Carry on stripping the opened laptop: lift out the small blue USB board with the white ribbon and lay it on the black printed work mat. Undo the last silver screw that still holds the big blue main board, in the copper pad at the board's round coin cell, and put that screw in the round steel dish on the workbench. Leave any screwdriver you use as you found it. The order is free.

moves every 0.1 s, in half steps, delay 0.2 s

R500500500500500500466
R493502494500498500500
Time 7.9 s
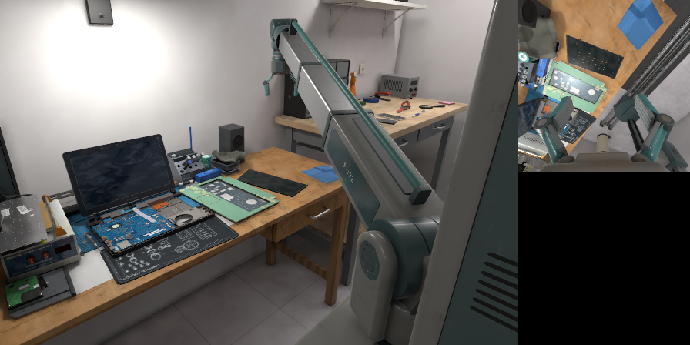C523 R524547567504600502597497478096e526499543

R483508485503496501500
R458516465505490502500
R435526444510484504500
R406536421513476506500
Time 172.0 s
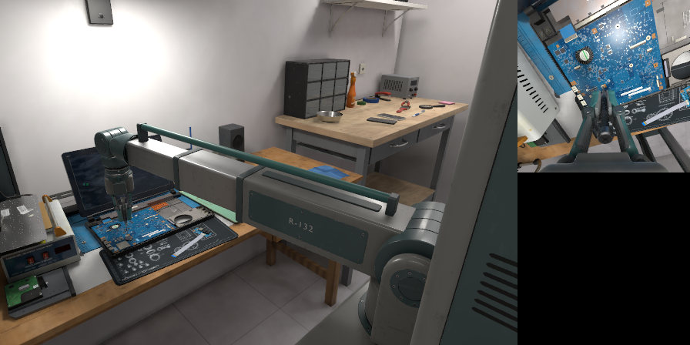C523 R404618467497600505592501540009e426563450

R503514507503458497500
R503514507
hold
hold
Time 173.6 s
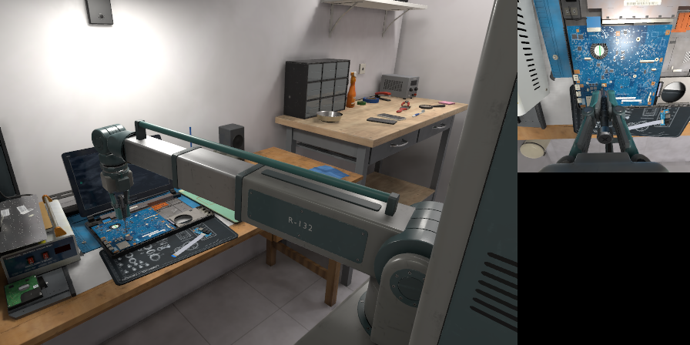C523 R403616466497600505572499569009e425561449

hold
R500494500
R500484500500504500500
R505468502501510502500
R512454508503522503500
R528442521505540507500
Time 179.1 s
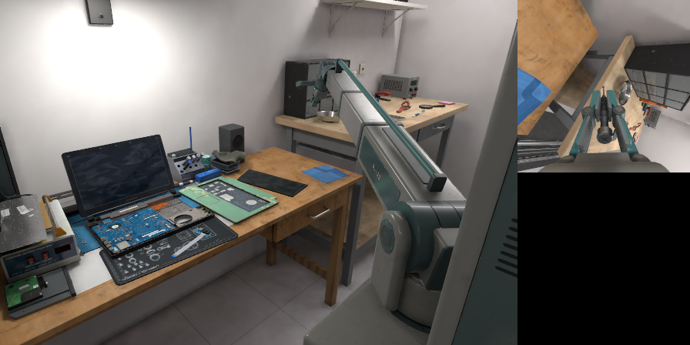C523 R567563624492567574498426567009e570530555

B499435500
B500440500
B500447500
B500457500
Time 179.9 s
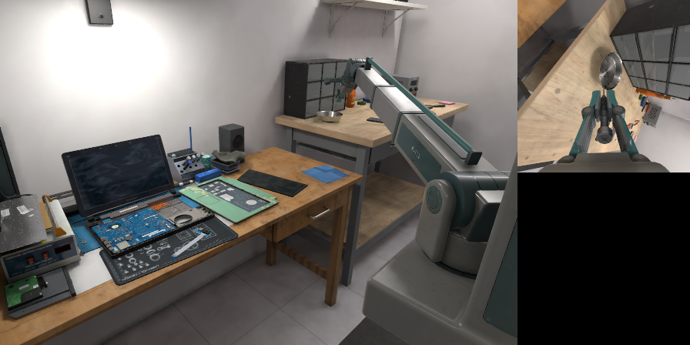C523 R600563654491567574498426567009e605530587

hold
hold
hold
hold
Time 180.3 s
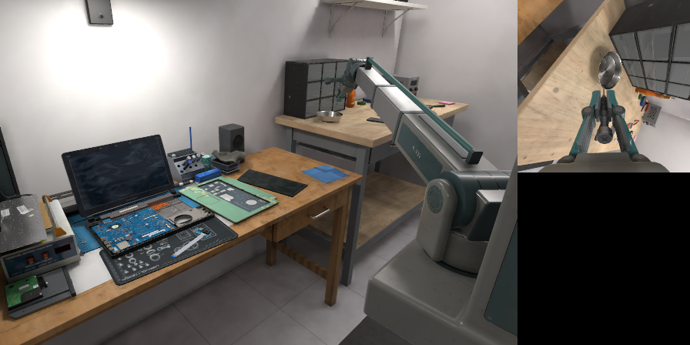C523 R600563654492567574498426567009e606530588

R500504504
R500512511
R499522520
R498534529
R498544539
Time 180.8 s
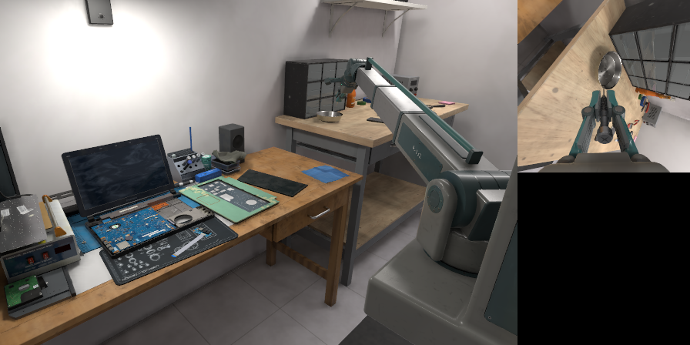C523 R600564655492567574498426567009e606531588

R499552546
R498554550
R499552548
R499548541
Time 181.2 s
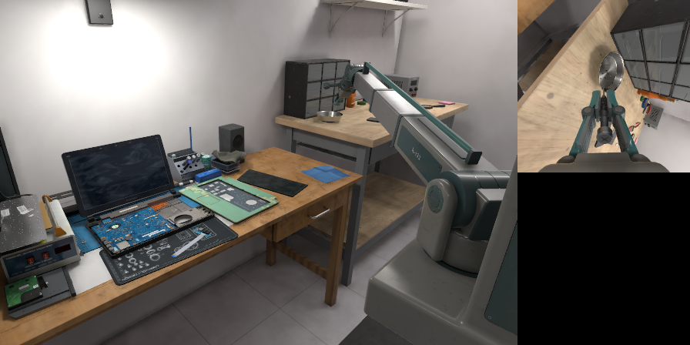C523 R600570660492567574498426567009e605536594

R499542535
R500534528
R500528522
R500520515
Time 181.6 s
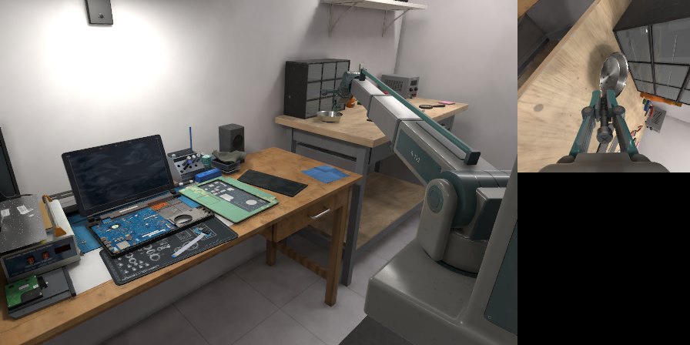C523 R600578668492567574498426567009e605543601

R499512509
hold
hold
hold
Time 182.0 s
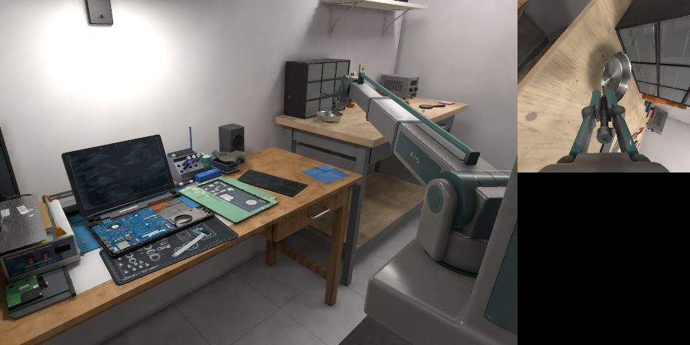C523 R600582671492567574498426567009e605547604

hold
R500502500
R501504497
R500504496
R500502494
R500498494
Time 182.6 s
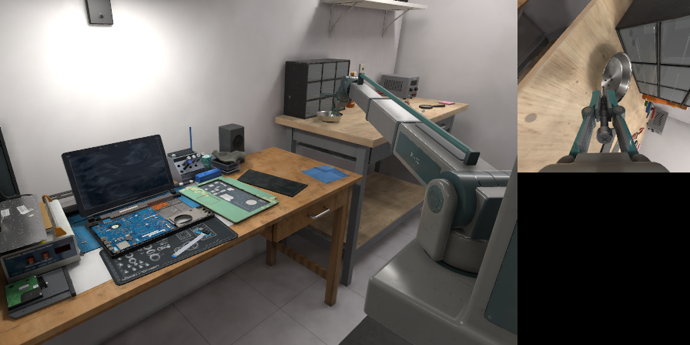C523 R600583671492567574498426567009e605547604

R501496491
R501494491
R500492489
R501492491
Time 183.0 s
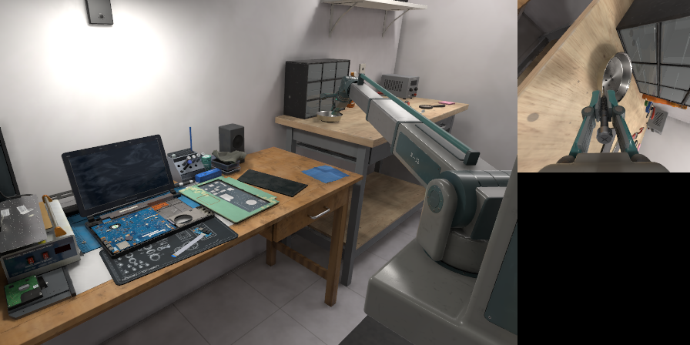C523 R600582670492567574498426567009e605547603

R501492491
R501492491
R501490491
R500488489
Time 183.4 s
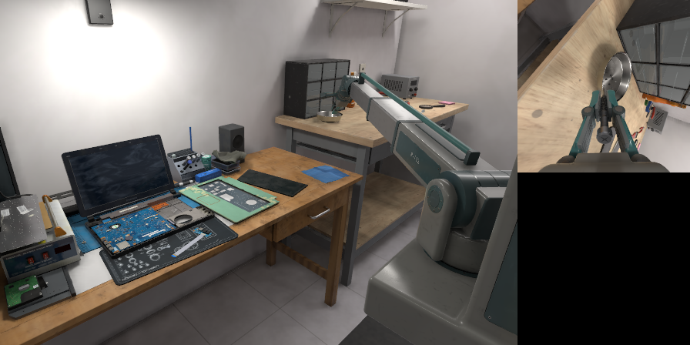C523 R600581668492567574498426567009e605546601

R499484487
R499482487
R500480489
R500484494
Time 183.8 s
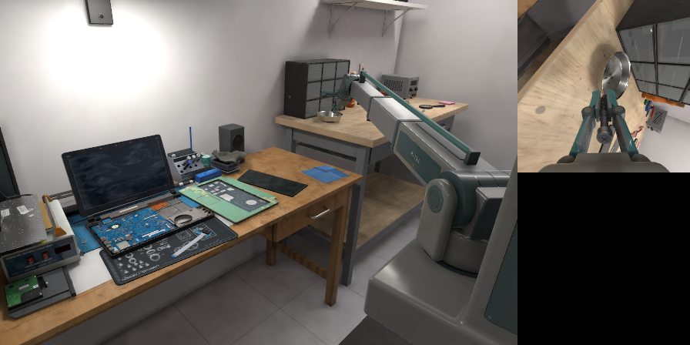C523 R600579667492567574498426567009e605544600

hold
hold
hold
hold
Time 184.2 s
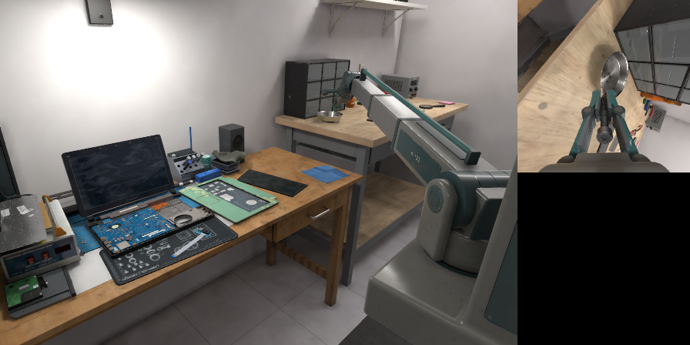C523 R600577665492567574498426567009e605542598

R499494492501496497500
R495488481502492493500
R486474460500486485500
R476466440499478477500
R459462417500468468500
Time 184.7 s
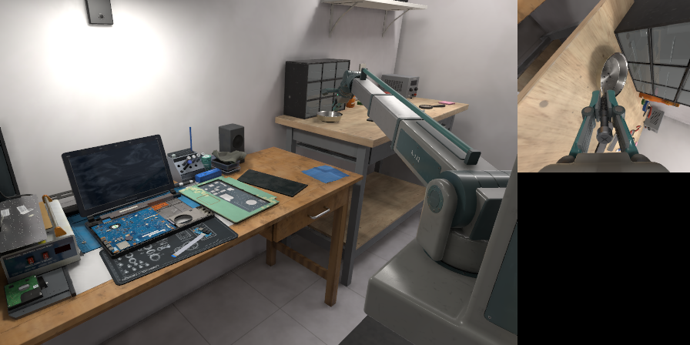C523 R599576664491567574495426567009e605541597

R442468398499458460500
R419480382499446453500
R402492371499438449500
R391502365500432446500
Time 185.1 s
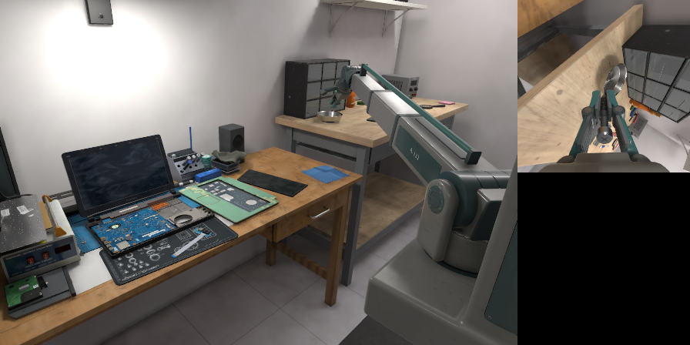C523 R593570650490568572469429563009e601536587

R385510361500428446500
R382512360502426445500
R379512358503424447500
R379512358504424449500
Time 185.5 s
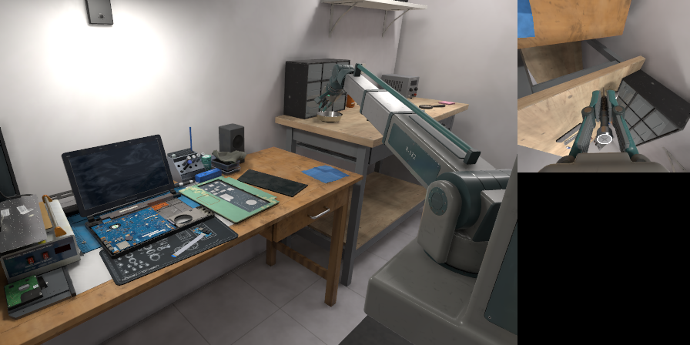C523 R575570628485572568429444543009e589534568

R381512358506422450500
R382512360507422452500
R380512360509422453500
R378514361509420451500
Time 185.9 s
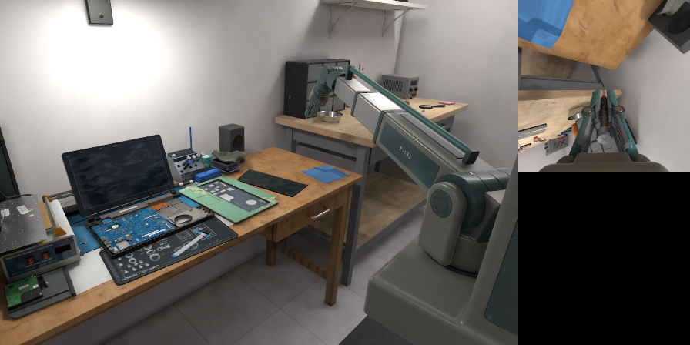C523 R556572605479575562405468506009e576535548

R375514362509420451500
R372516366508420450500
R371516370507420448500
R368518374507420446500
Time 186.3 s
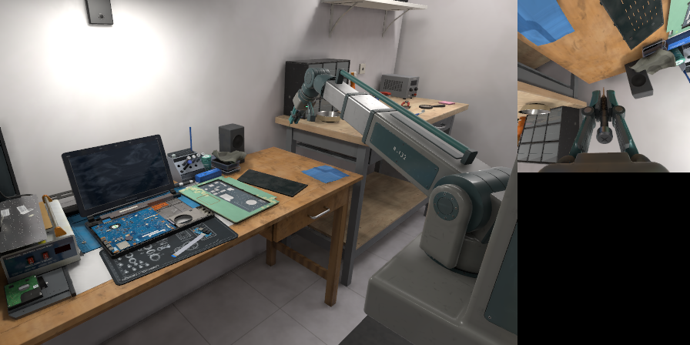C523 R536574582473579556408495462009e562535530

R366518374507418446500
R366520374505418448500
R366520374504416451500
R366520374503414454500
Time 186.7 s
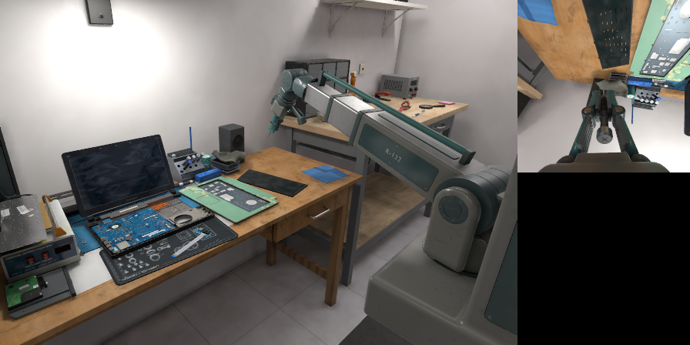C523 R515577561475584548436523426009e544535515

R365518375502412456500
R365518375503412458500
R366518374502412461500
R366520374500410461500
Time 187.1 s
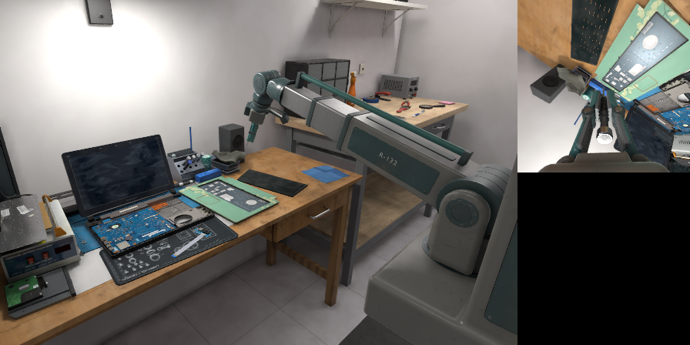C523 R494580540478590538485536408009e525535502

R366520374499410464500
R363522378497410465500
R362526380493410466500
R360534385489412466500
